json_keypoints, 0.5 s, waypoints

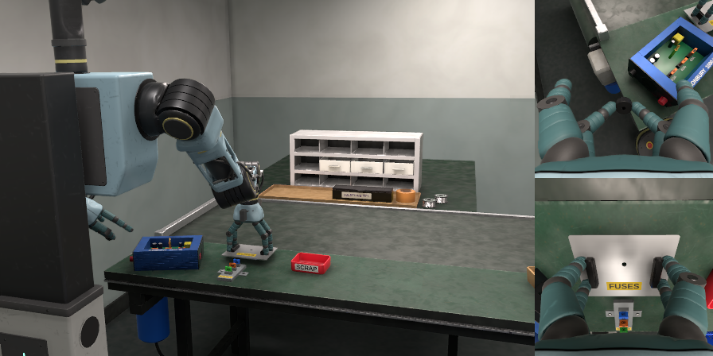R 561 -173 33, 0 0 -100, -1 -100 0, 96, tips 19 -55 132, 19 57 132, -19 57 133, -19 -56 133. L 420 194 101, 64 -30 -71, -43 -90 0, 112, tips 19 75 127, 19 -75 127, -19 -18 130, -19 18 130. Base. Camera -918 -730 591, 92 31 -22, 31 -95 -2
{"right": {"points": [561.3, -173.3, 152.9, 561.3, -115.3, 32.8, 560.1, -231.5, 33.0], "thumb": [18.6, -55.4, 132.0], "index": [18.6, 57.0, 132.5], "middle": [-18.6, 56.8, 132.5], "ring": [-18.6, -55.9, 132.5]}, "left": {"points": [342.9, 230.2, 185.3, 391.7, 134.6, 100.4, 447.9, 253.7, 100.7], "thumb": [18.6, 74.9, 127.1], "index": [18.6, -74.8, 127.2], "middle": [-18.6, -17.8, 130.2], "ring": [-18.6, 17.9, 130.0]}, "base": [0.0, 0.0, 0.000]}

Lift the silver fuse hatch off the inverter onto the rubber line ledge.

{"right": {"points": [559.9, -171.7, 140.5, 560.6, -121.5, 20.3, 559.9, -222.7, 20.7], "thumb": [18.6, -18.1, 131.0], "index": [18.6, -1.6, 124.4], "middle": [-18.6, -1.9, 124.5], "ring": [-18.6, 1.3, 124.4]}, "left": {"points": [342.7, 230.4, 185.2, 391.5, 134.6, 100.5, 447.7, 253.7, 100.7], "thumb": [18.6, 75.0, 127.1], "index": [18.6, -75.1, 127.0], "middle": [-18.6, -1.1, 123.3], "ring": [-18.6, 1.3, 123.2]}, "base": [0.1, 0.0, 0.000]}
